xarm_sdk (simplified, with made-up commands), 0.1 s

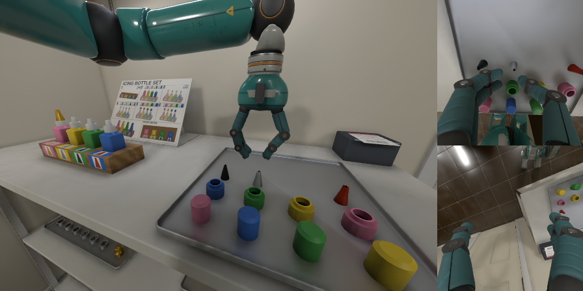R 398 -317 367, 0 0 -100, 0 100 0, 126, tips 0 -75 146, 12 74 147, -12 74 147. L 458 178 89, 0 0 -100, 31 -95 0, 25, tips 0 22 146, 12 -20 146, -12 -21 147. Base. Head 39 20. Camera 181 58 207, 73 59 -34, 63 -78 0
right.set_servo_cartesian([398.5, -316.9, 367.2, -179.8, 0.3, 179.9])
right.set_gripper_position(850)
right.move_thumb(0.0, -74.9, 145.6)
right.move_index(11.5, 73.7, 146.7)
right.move_middle(-11.5, 73.7, 146.7)
left.set_servo_cartesian([458.2, 177.7, 89.4, 179.9, 0.0, 18.1])
left.set_gripper_position(169)
left.move_thumb(0.0, 21.8, 145.8)
left.move_index(11.5, -19.9, 146.1)
left.move_middle(-11.5, -21.0, 147.1)
base.move(0.0, 0.0, 0.0)
head.move(38.9, 20.0)

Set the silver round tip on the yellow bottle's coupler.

right.set_servo_cartesian([398.2, -316.5, 367.4, -179.8, 0.3, 179.9])
right.move_index(11.5, 73.6, 146.8)
right.move_middle(-11.5, 73.6, 146.8)
left.set_servo_cartesian([462.8, 166.5, 74.7, 179.6, -0.3, 18.1])
left.set_gripper_position(166)
left.move_thumb(0.0, 21.9, 145.7)
left.move_index(11.5, -20.0, 146.1)
left.move_middle(-11.5, -20.9, 147.2)
base.move(-0.1, 0.1, 0.0)
